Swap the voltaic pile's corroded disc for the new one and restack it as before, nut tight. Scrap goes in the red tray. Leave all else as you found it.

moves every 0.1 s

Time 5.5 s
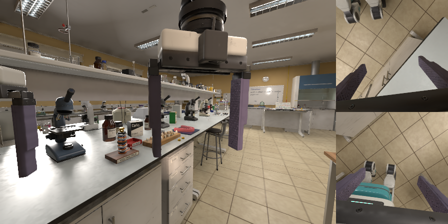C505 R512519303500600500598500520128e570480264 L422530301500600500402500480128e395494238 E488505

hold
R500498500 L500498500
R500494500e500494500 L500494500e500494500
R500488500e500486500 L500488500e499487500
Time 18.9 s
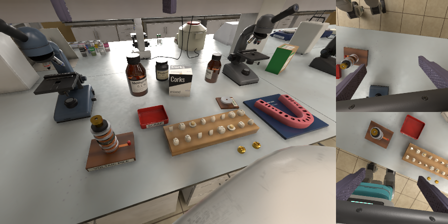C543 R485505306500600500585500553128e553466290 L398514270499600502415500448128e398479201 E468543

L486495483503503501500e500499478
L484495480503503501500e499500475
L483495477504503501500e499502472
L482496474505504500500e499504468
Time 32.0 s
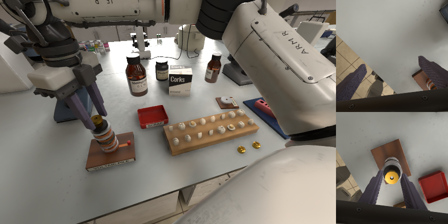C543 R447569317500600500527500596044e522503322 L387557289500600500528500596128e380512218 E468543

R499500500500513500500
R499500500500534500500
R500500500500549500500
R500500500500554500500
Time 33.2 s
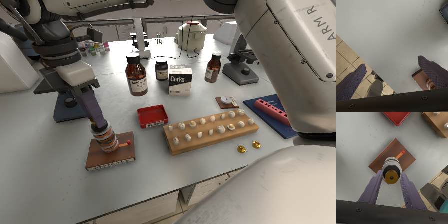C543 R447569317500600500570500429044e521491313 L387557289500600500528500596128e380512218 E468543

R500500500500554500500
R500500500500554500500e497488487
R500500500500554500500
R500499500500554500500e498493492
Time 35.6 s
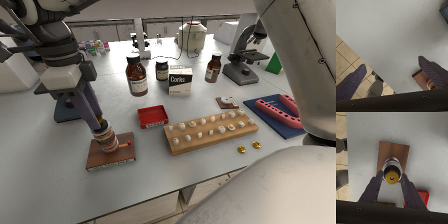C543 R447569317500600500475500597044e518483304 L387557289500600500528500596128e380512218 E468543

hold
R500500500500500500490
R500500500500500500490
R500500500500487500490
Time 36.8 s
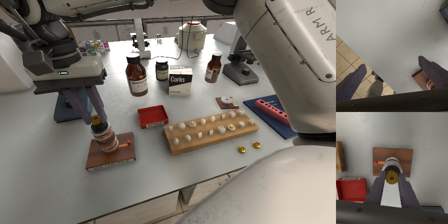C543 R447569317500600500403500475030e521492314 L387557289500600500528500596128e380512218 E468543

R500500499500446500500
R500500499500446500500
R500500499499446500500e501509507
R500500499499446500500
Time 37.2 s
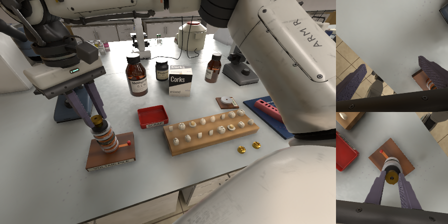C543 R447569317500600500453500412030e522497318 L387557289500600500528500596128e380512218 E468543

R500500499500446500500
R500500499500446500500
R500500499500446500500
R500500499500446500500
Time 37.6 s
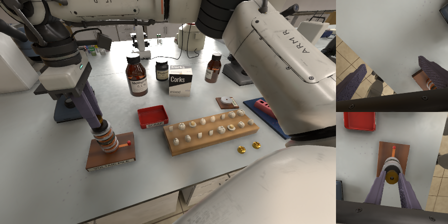C543 R447569317500600500533500405030e522502321 L387557289500600500528500596128e380512218 E468543

R500500499500446500500
R500500499500446500500e499507503
R500500499500447500500
R500500499500446500500
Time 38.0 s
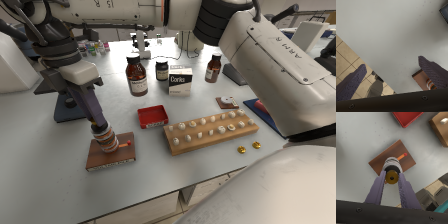C543 R447569317500600500591500459030e522506323 L387557289500600500528500596128e380512218 E468543

R500500499500446500500
R500500499500446500500
R500500499500446500500e499506502
R500500499500446500500
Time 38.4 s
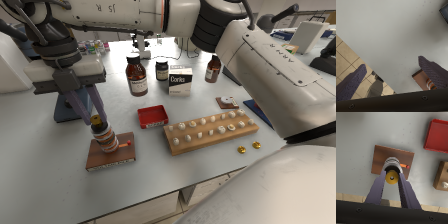C543 R447569317500600500592500539030e521509325 L387557289500600500528500596128e380512218 E468543

R500500499500446500500
R500500499500446500500
R500500499500446500500
R500500499500458500500
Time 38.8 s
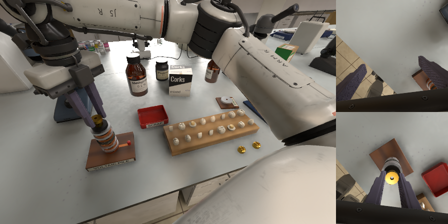C543 R447569317500600500536500593030e521513326 L387557289500600500528500596128e380512218 E468543

R500500499500480500500
hold
hold
R500500499500500500514
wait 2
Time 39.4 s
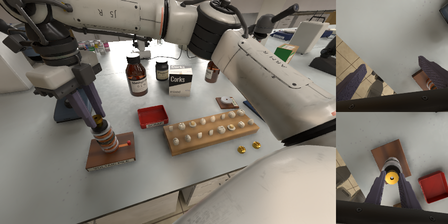C543 R447569317500600500526500596030e521514326 L387557289500600500528500596128e380512218 E468543

hold
hold
hold
R500500501500504500500
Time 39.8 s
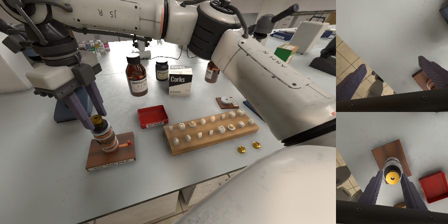C543 R447569317500600500526500596044e521514326 L387557289500600500528500596128e380512218 E468543

R500500500500523500500e500493498
R500500500500544500500
R500500500500552500500
R500500500500554500500
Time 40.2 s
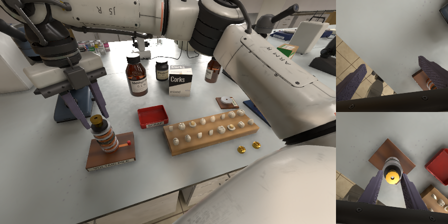C543 R447569317500600500573500569044e521511325 L387557289500600500528500596128e380512218 E468543

R500500500500554500500
R500500500500554500500
R500500500500554500500e503491497
R500500500500554500500
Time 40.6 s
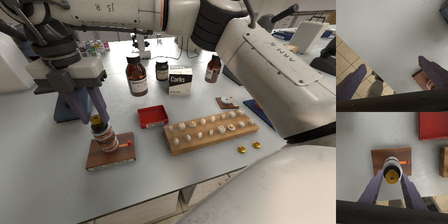C543 R447569317500600500600500493044e521508324 L387557289500600500528500596128e380512218 E468543

R500500500500554500500
R500500500500554500500
R500499500500554501500e502489496
R500500500500554501500
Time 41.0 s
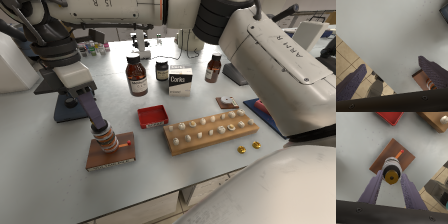C543 R447569317500600500563500422044e522504322 L387557289500600500528500596128e380512218 E468543

R500500500500553500500
R500500500500553500500
R500500500500554500500e500488493
R500500500500554500500
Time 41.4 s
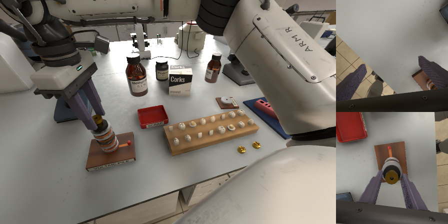C543 R447569317500600500486500401044e522500320 L387557289500600500528500596128e380512218 E468543

R500499500500554500500
R500500500500554500500
R500501500500554500500
R500500500500554500500
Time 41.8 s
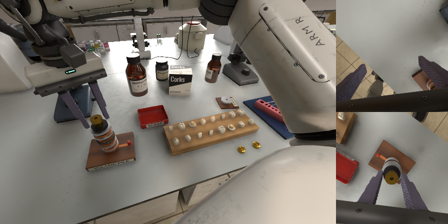C543 R447569317500600500418500443044e522496317 L387557289500600500528500596128e380512218 E468543

R500500500500553500500e499486489
R500499500500553500500
R500499500500554500500
R500500500501554500500
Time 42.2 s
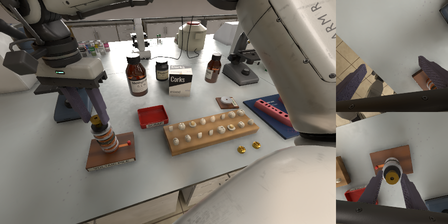C543 R447569317500600499402500522044e521490313 L387557289500600500528500596128e380512218 E468543

R500500500500554500500
R500500500500554500500
R500500500500554500500
R500500500500550500500
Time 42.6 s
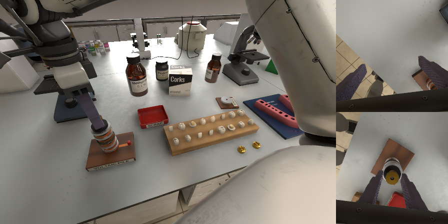C543 R447569317500600500450500586044e520485307 L387557289500600500528500596128e380512218 E468543

R500500500500531500500
hold
hold
hold
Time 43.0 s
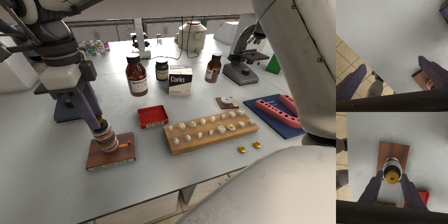C543 R447569317500600500475500597044e519484305 L387557289500600500528500596128e380512218 E468543

R500500500500500500460
R500500500500500500460
R500500500500500500460
hold
R500500500500500500466
hold
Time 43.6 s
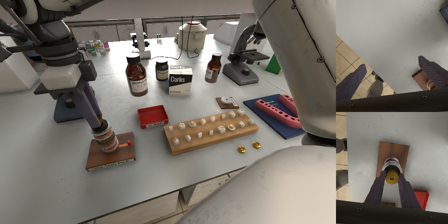C543 R447569317500600500475500597031e519484305 L387557289500600500528500596128e380512218 E468543

R500500499500487500500
R500500499500466500500
R500500499500451500500
R500500499500446500500
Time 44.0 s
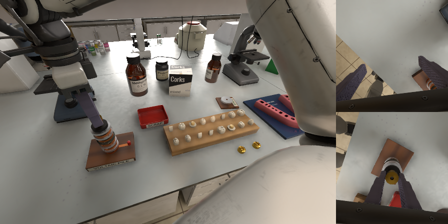C543 R447569317500600500436500577031e520486309 L387557289500600500528500596128e380512218 E468543

R500500499500446500500e502510511
R500500499500446500500
R500500499500446500500
R500501499500446500500
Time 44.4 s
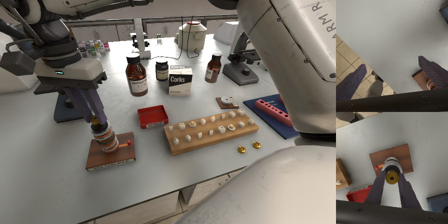C543 R447569317500600500400500506031e521491314 L387557289500600500528500596128e380512218 E468543

R500501499500446500500
R500501499500446499500
R500501499500446499500e500510507
R500501499500446500500
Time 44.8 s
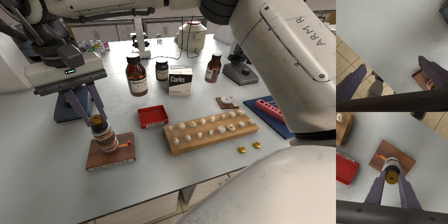C543 R447569317500600500428500431031e522496318 L387557289500600500528500596128e380512218 E468543

R500501499500446500500
R500501499500446499500
R500501499500446499500
R500500499500446500500e500509505
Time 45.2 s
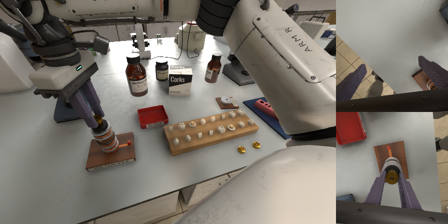C543 R447569317500600500502500400031e522501321 L387557289500600500528500596128e380512218 E468543

R500500499500446500500
R500500499500446500500
R500500499500446500500
R500500499500446500500e499507503
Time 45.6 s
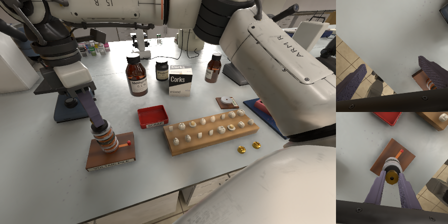C543 R447569317500600501574500433031e522506323 L387557289500600500528500596128e380512218 E468543

R500500499500446500500
R500500499500446500500
R500500499500446500500
R500500499500446500500
